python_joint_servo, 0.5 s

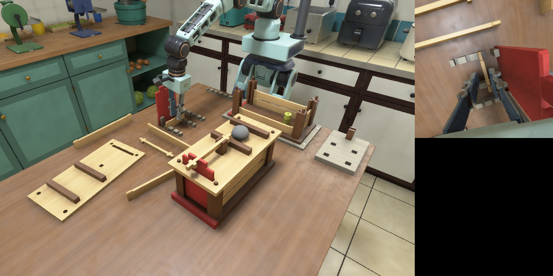R joints -3 70 -4 46 -4 64 3, 706 -19 66, -1 -12 -99, 0 -99 12, 26. Torso joints 393. Base. Camera 1339 662 625, -62 -50 -60, -63 77 0
arm.servo_j([-0.049, 1.224, -0.068, 0.807, -0.065, 1.124, 0.056])
arm.gripper.move(0.026)
torso.move(0.393)
base.move(0.000, 0.000, 0.000)

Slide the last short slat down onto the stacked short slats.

arm.servo_j([-0.045, 1.275, -0.069, 0.790, -0.065, 1.089, 0.057])
